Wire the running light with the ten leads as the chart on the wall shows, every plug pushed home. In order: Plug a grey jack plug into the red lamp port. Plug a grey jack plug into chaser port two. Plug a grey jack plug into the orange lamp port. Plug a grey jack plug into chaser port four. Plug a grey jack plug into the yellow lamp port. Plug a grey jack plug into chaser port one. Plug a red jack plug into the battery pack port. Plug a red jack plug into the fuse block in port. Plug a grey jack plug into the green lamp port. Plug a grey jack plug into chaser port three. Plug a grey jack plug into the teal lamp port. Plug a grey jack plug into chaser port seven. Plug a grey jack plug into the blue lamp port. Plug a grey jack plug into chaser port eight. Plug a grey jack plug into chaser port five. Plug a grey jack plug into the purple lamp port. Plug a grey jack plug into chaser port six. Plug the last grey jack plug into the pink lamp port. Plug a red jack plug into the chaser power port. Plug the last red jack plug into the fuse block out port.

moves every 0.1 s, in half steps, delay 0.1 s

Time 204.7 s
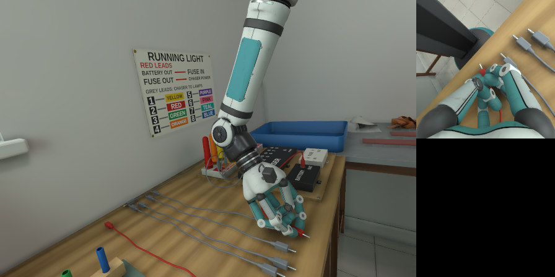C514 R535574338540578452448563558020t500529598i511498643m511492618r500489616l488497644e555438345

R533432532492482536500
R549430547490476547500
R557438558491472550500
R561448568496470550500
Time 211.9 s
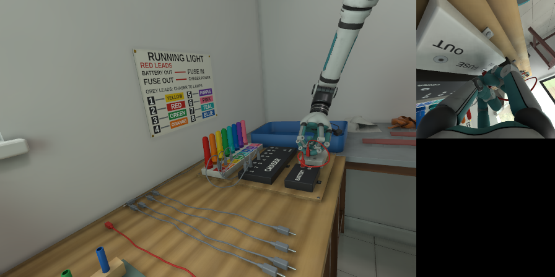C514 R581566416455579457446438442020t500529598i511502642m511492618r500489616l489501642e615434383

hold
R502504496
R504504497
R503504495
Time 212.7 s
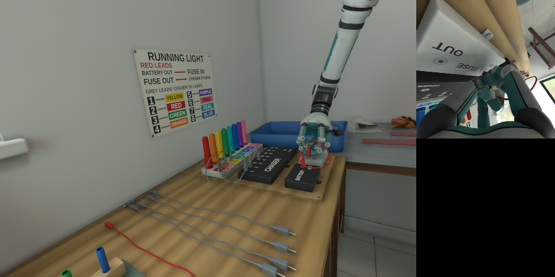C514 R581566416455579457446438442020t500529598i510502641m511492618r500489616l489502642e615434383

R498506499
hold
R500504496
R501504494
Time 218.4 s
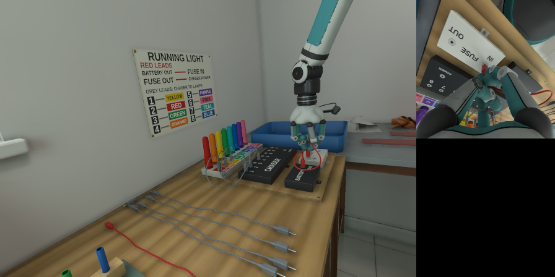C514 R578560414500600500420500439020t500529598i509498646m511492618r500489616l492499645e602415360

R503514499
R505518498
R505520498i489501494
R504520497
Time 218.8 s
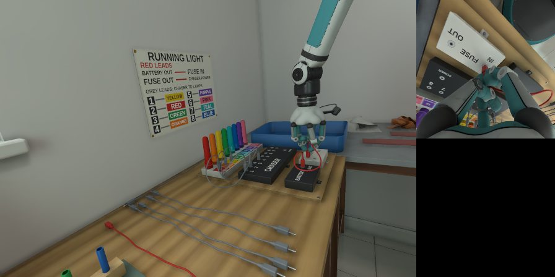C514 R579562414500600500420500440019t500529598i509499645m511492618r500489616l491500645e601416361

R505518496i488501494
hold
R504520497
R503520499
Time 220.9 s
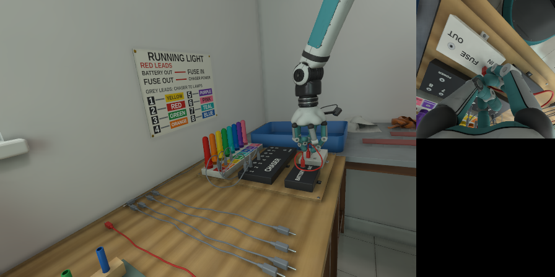C514 R580562414500600500420500440019t500529598i515498645m511492618r500489616l484498645e602415361

Rl496496501
Ri503497502
Rr509498488l500498501
Ri500499501
hold
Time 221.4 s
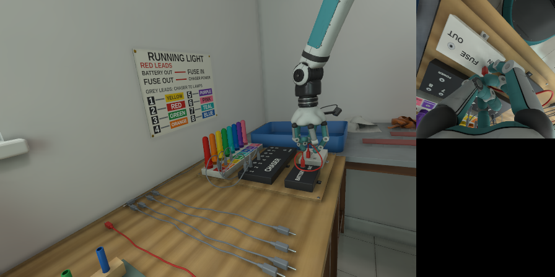C514 R580562414500600500420500440019t500529598i520494647m511492618r500489616l480494646e602415361

hold
R499484497
R494468494504496497500
R475446484508484493500
R451434473516470488500
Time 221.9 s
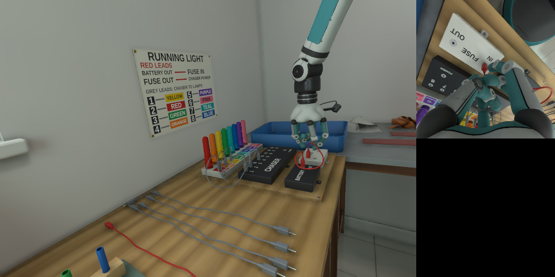C514 R579557414502600501422502438020t500529598i520493647m511492618r501489615l480494647e602414358

R426440464521460486500
R410454460523454487500
R399470459524452490500
R396482461525454491500
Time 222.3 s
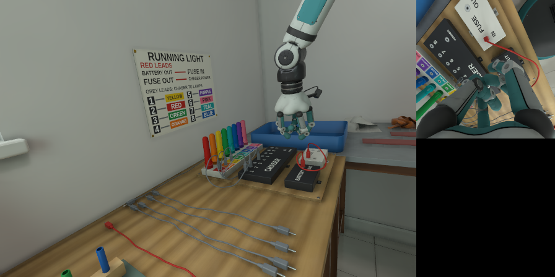C514 R562546407508598519445520419020t500529598i520493647m511492618r501489615l480494647e599407344

R395492463523454495500
R393498467523454496500
R392502468522454498500
R390506472521454500500
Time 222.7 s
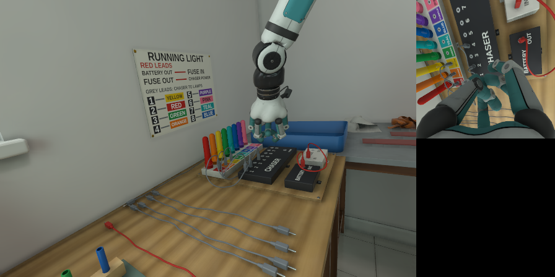C514 R538544400503593538476537410020t500529598i520493647m511492618r501489615l480494647e590408337

R393512476520454502500
R393514478520454502500
R391518482519454503500
R391520486516454504500
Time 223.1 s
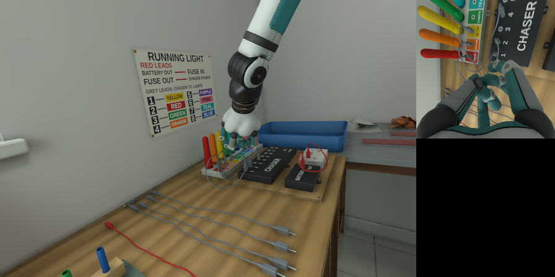C514 R514547395488586550507551414020t500529598i520493647m511492618r501489615l480494647e579412335

R392524489514456503500
R393526492514456503500t500499502
R393530496514456503500
R391532500513456505500
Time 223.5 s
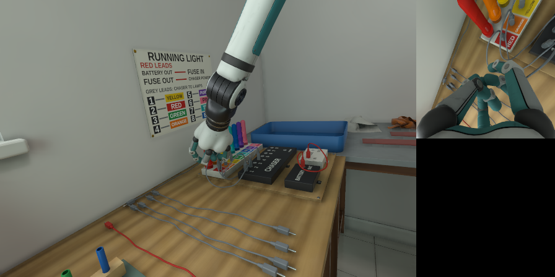C514 R489553392470580552533560427020t500529598i520493647m511492618r501489615l480494647e567421335

R392536505513458505500
R395540509511460504500
R400546512510466503500r509498488
R410548515507474504500
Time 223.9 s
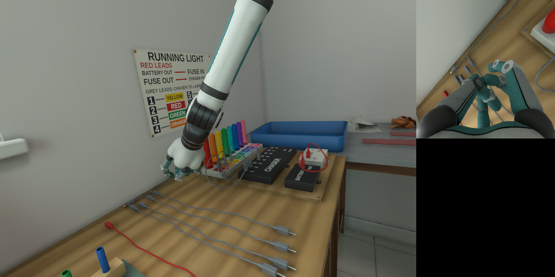C514 R462563393453575547553566447020t500529598i520493647m511492619r501488615l480494647e553437340

R432546516505484503500
R456540515
R478524511
R493510508
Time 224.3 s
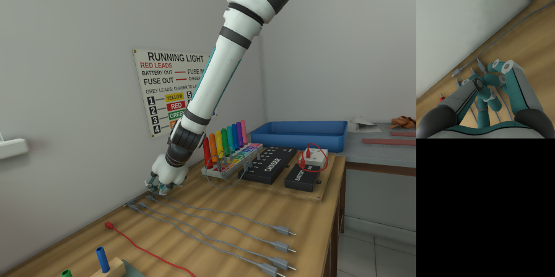C514 R451571395449573545556568453020t500529597i520493647m511492619r501488615l480494647e547448342

hold
R504500502
hold
Rr509498488
R504498502
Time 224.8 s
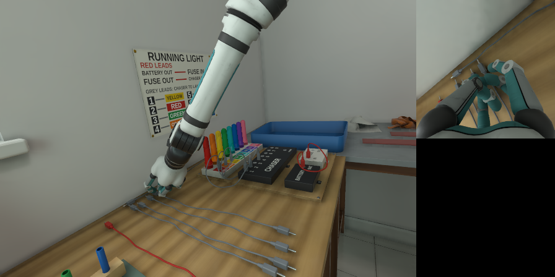C514 R451572395449573545556568453020t500529597i520493647m511493620r502488614l480494647e547450342

hold
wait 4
R504498502
hold
R504498502
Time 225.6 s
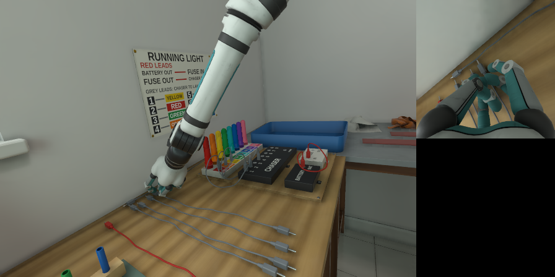C514 R451572395449573545556568453020t500529597i520493647m511493620r502488614l480494647e547450342

Rr508497488
Rt500499503
hold
R504502500497502501500
R504506500
R503512499
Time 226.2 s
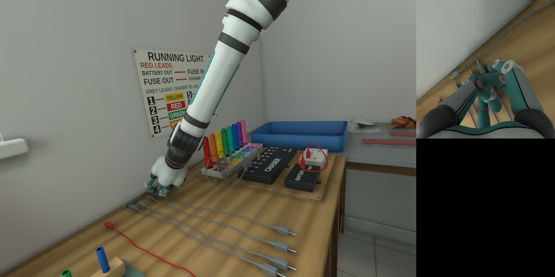C514 R451572396449573545555568452020t500529597i520493647m511493621r502488614l480494647e547450343

R500516500
R499514502
R497508501
R495502502
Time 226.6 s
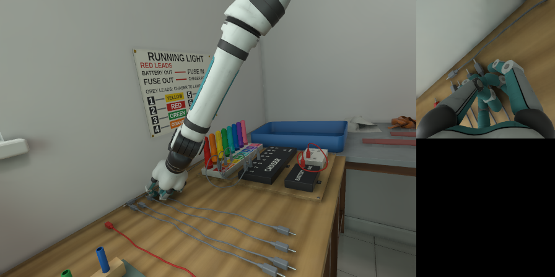C514 R451576396449574544555568451020t500529597i520493647m511493621r502488614l480494646e545453343

R490500501
R489498503r508498488
R492498502
R495498502
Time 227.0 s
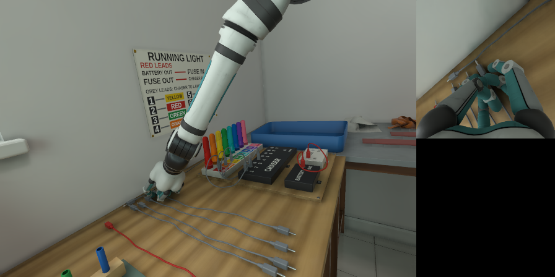C514 R448576396449574544555568451020t500529596i520493647m511493621r503488614l481494646e545455343

R497498501
hold
hold
hold
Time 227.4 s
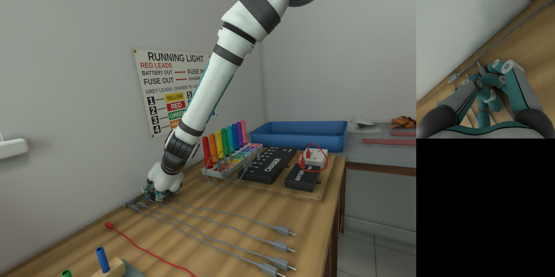C514 R447577396449574544555568451021t500529597i520493647m511493621r503488614l481494646e544456343

Ri492503499l508503498
Ri487504493l513504493
Ri486505492l513504493
Ri487505492r508497488l512504493
Ri487504491l513503492
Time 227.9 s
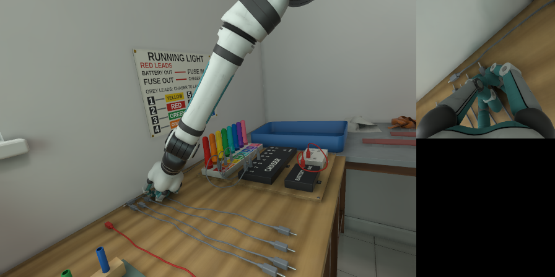C514 R447577396449574544555568451021t500529596i512497643m511493621r503488614l489498643e544456343

Ri487503491l513502491
hold
Ri487501492
Rl512501493
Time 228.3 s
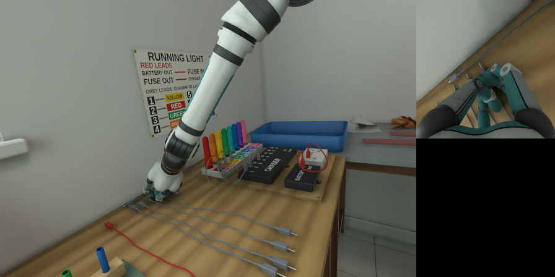C514 R447576396449574544555568451021t500529597i511498642m511493621r503488614l489499642e544456343

hold
hold
R506486501
R511468501
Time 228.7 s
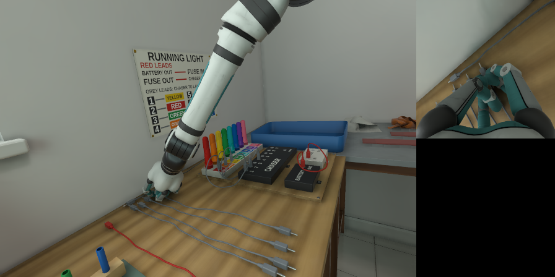C514 R447576396449574544555568451021t500529596i511498642m511493621r503487614l489499642e544456343

R527438505499504502500
R545416506497508501500
R556408506491522504500
R562414504484538505500
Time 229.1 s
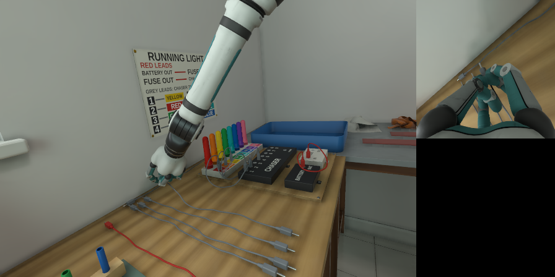C514 R455560397451574546550567445021t500529596i511498642m511493621r503487614l489499642e552440341

R567420502477548505500
R572426503473554508500
R576432503470560509500
R578438504468562508500
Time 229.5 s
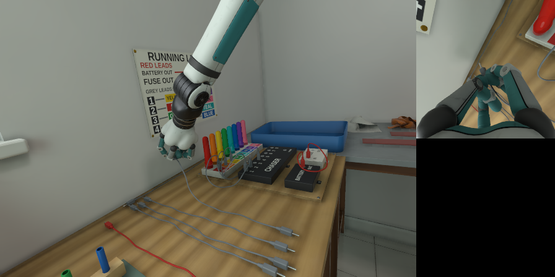C514 R468546398462579548525559423021t500529597i511498642m511493621r503487613l489499642e560429339

R577444505467564510500
R579452509466566511500
R579460514463568514500
R579468518461570517500
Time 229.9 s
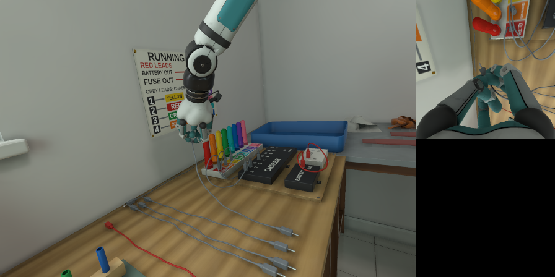C514 R484535399477588542480538410021t500529596i511498642m511493621r503487614l489499642e570419337

R579478522460572519500
R576488528461572522500
R572498535462572525500
R568508542462572527500
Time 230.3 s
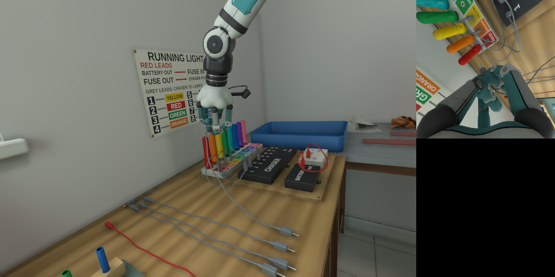C514 R500532404481594527432507427021t500529597i511498642m511493621r503487613l489499642e580413340

R562516550466572529500
R556526556468570530500
R549538561472568530500
R542546564476564532500
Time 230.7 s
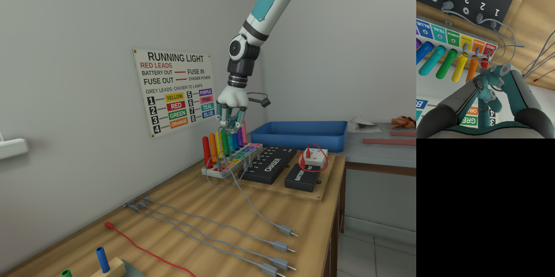C514 R512536414470594515407475474021t500529596i511498642m511493621r503487614l489499642e586413347

R534552567478562531500
R528556570482560529500
R518562567486554526500
R512564561488548523500
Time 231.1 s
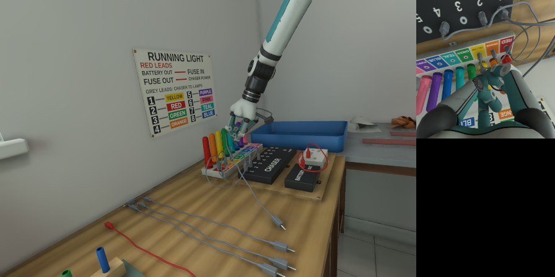C514 R519550431456588518416453526021t500529596i511498642m511493621r503487613l489499642e587422361

R509554550493536517500
R506544535496522511500
R501526519499510506500
R499512506
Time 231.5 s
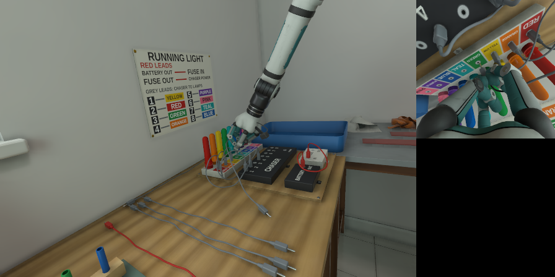C514 R520560439453585523427448543021t500529596i511498642m511493621r503487613l489499642e586428368

hold
R500498500
hold
hold
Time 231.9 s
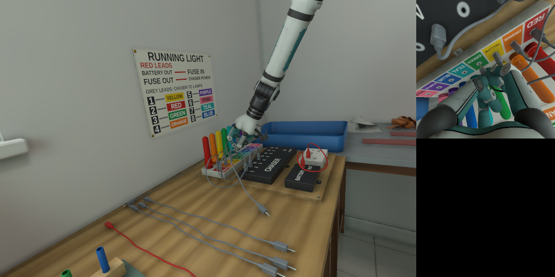C514 R520561440452585523427447544021t500529596i511498642m511493621r503487613l489499642e585430370

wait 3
R501498498
hold
hold
R500498500
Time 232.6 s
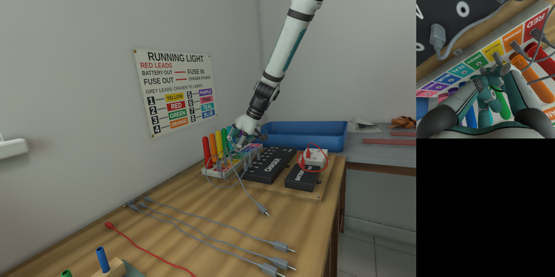C514 R520561440452585523427447543021t500530596i511498642m511493621r503487613l489499642e585430369

R498498504
R497502505
R498504504
R498504504
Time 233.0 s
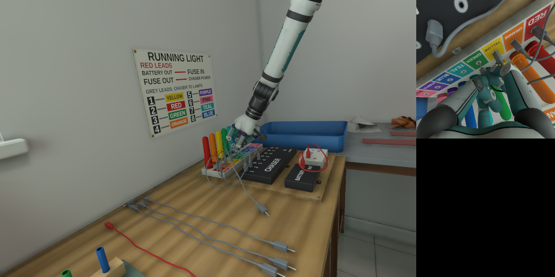C514 R519561441452585523427447543021t500529596i511498642m511493621r504487613l489499642e585431370

R498502504
R498504504
R498502504
R503502499503500504500
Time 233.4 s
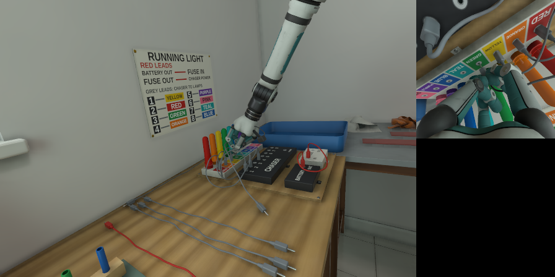C514 R518562442453585523427447543021t500530596i511498642m511493621r504487613l489499642e584432371

R507502495503500506500
R510502494504498509500
R511504492505500512500
R510504494506500510500
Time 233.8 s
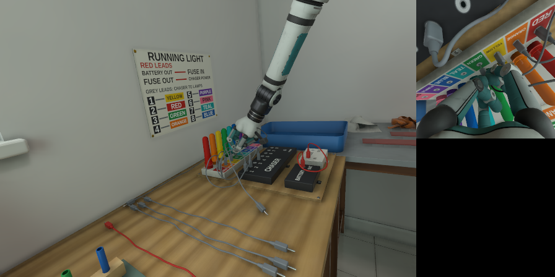C514 R519563441448582525430443542021t500530596i511499642m511493621r504487613l489500642e585432371

R509502496503500506500
R505502498503500504500
hold
hold
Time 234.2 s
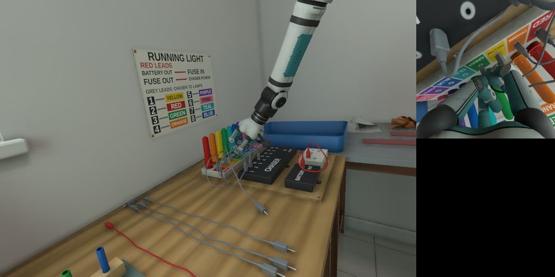C514 R520563440445579527432438540021t500530595i511499642m511493621r504487613l489500642e586431372

hold
R502504496
R504508497
R504510497
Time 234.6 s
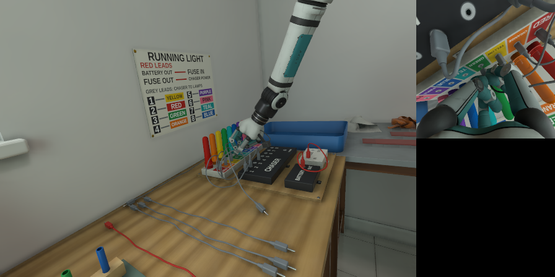C514 R520563440444579527432438540021t500530596i511500642m511493621r504487613l489500642e586432372

R503512499
R501512498
R501508498
R502508496
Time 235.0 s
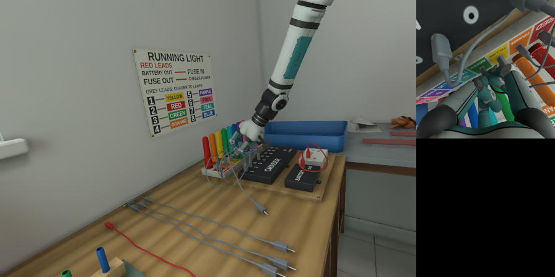C514 R520565440444578527432438540021t500530596i511501642m511493621r504487613l489501641e586433373

hold
hold
hold
Ri506497500r508497488l494497500
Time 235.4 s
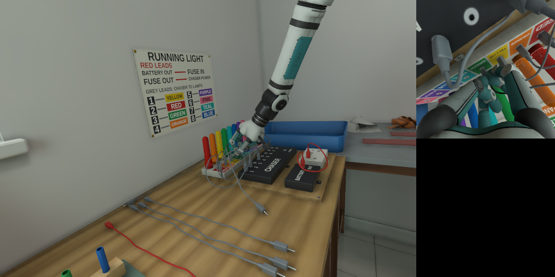C514 R520565440444578528433438540021t500530596i511501642m511494621r504487613l489502641e586433373

Ri506496500l494496500
Rl494495500
Ri506497500l494496500
Ri506497503l493496504
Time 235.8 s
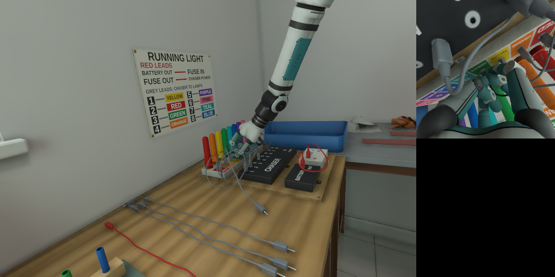C514 R520566440445579527432438540021t500529596i517497641m511494621r504486613l483497641e585433373

Ri503497504l497497504
Ri499498502l501499502
Ri498499502l502499502
Ri499499502l501499502
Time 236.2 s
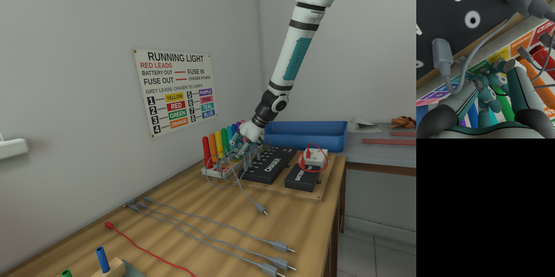C514 R520566440445579527432438540021t500530596i519494645m511494621r504486613l481495644e585433373

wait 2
Rl500500501
R502498501498500499500
R500492500497502494500r508497488
R497486501495502488500
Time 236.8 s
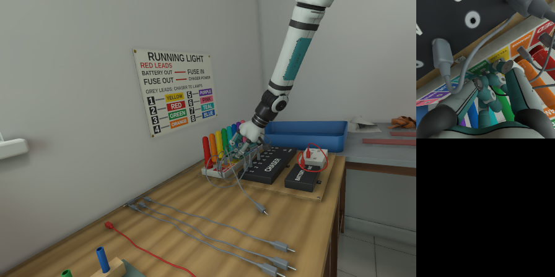C514 R520566440445579527432439541021t500529596i520493647m511494621r504486613l480494647e585433373

R495482502494502485500
R495482504493502483500
R495482504495502484500
R496484503494504485500
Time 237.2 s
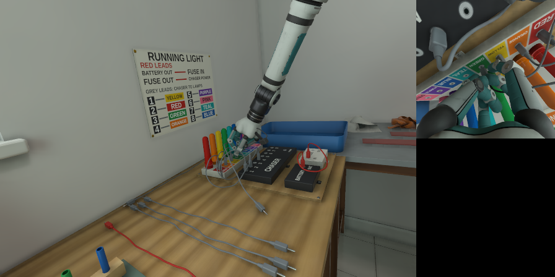C514 R520563441455586524426449544021t500530596i520493647m511494621r504486613l481494647e584431370

R497486501494504485500
R499490502495502488500
hold
R503498499499502497500
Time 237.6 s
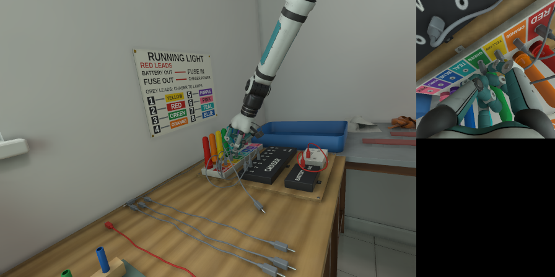C514 R519561441463590522423457547022t500529596i520493647m511494621r505486613l481494647e583431369

hold
hold
Ri498501500l502501500
Ri493502500l507502500
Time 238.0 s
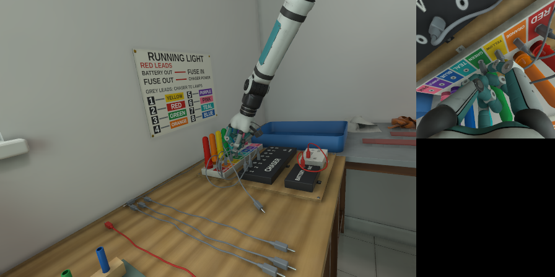C514 R519561441464591522423458548022t500530595i520493647m511494621r505486613l481494647e583431369

Rl507502499
Ri492503499l509503498
Ri491503497l510503496
Ri490503496l510503496
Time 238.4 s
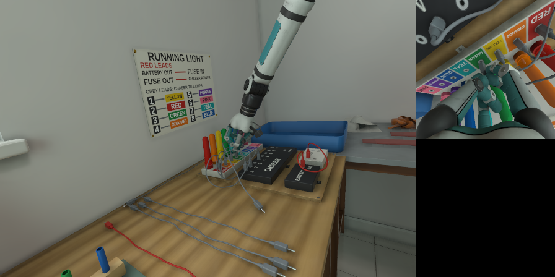C514 R519561441464591522423458548022t500530596i512496646m510494621r505486613l490497646e582431369

Ri489503494l510503495
Ri488503493l511503494
R500498500l512503493
Rl513502492
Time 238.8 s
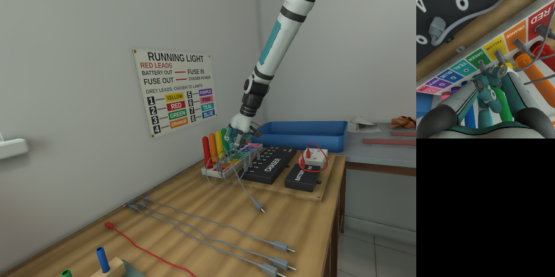C514 R519561441464591522423458548021t500530595i510498646m510494622r505486613l492498645e582431369

Rl514502491
Rl514501491
hold
hold
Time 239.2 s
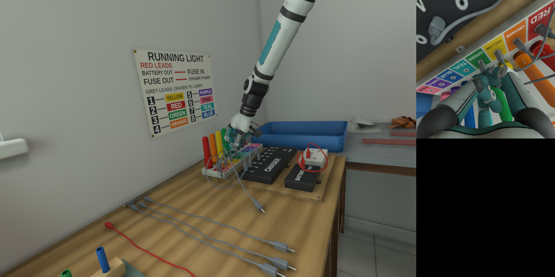C514 R519561441464591522423458548022t500530596i510498646m510494622r505486613l492498645e582431369

R503502499
R503506499502498501500
R503508499
R505512498
